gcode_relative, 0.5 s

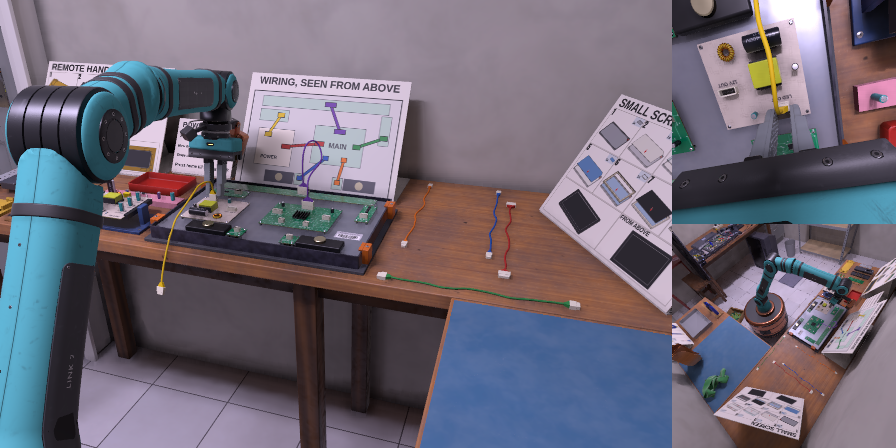R 838 264 858, -22 -3 -97, -14 99 0, 16. Base. Camera -105 -508 1347, 81 40 -44, 44 -90 -1

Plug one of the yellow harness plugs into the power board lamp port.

G91 G1 X-0.1 Y-0.4 Z-5.1 A-0.1 B0.3 C0.0 S6.4
